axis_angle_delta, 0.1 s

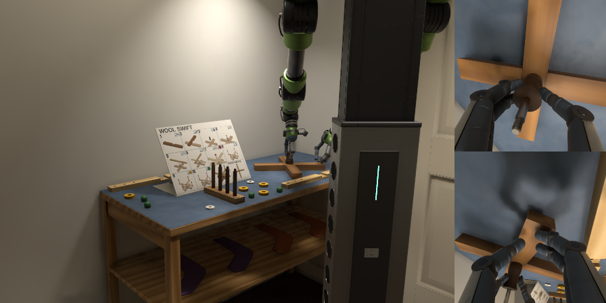R 644 -7 854, -1 42 -91, -87 -45 -19, 15, tips 0 -17 145, 12 16 147, -12 15 147. L 630 146 876, 17 1 -99, -98 -7 -17, 23, tips 0 21 144, 12 -19 146, -12 -19 146. Base. Camera -1453 491 1351, 98 -1 -21, -1 -100 0

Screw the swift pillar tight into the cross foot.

right position: -0.2 0.0 -0.5; rotation: 0.50 0.81 0.30 0.3; gripper: 2.0; thumb: 0.0 0.0 0.1; index: 0.0 0.9 0.3; middle: 0.0 0.0 0.0
left position: 0.0 0.1 -0.1; rotation: 0.01 0.01 -1.00 40.0; gripper: 0.9; thumb: 0.0 -0.9 -0.3; index: 0.0 0.7 -0.2; middle: 0.0 0.6 -0.2
base: 0.0 0.0 0.0
